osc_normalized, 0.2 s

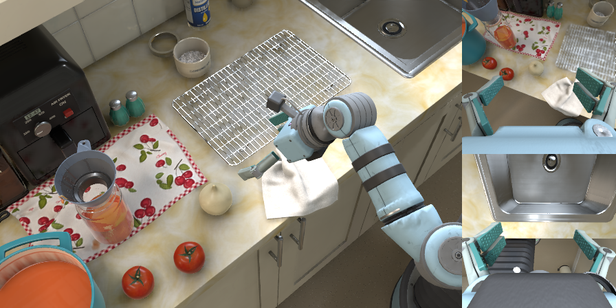R 553 -211 216, 0 0 -100, 0 -100 0, 120. L 449 525 248, 57 28 -77, 34 -94 -9, 120. Camera 30 868 1061, 46 -30 -83, -62 -78 -6

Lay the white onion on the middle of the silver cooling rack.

[0.000, 0.000, 0.000, 0.000, 0.000, 0.000, -1.00, 0.090, 0.122, -0.085, 0.016, -0.081, 0.070, -1.00]
